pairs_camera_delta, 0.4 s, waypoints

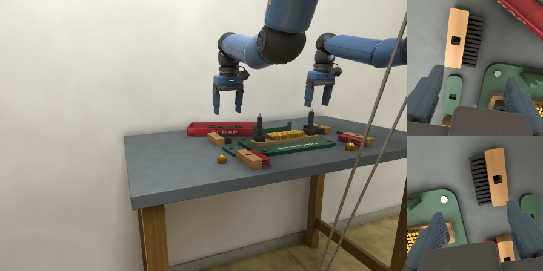R 451 -130 1000, -1 94 35, 95 -10 30, 75. L 86 -94 908, 0 94 35, 95 -11 29, 75. Base. Camera 1083, -3 -97 -25

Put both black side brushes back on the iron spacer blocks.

R: position x=+23 y=+70 z=+49 rotation rx=-6.0 ry=+0.7 rz=-2.1 | L: position x=-28 y=+73 z=+38 rotation rx=-5.8 ry=+0.8 rz=-1.8 | base forward=+0 left=+0 turn_left=+0.0
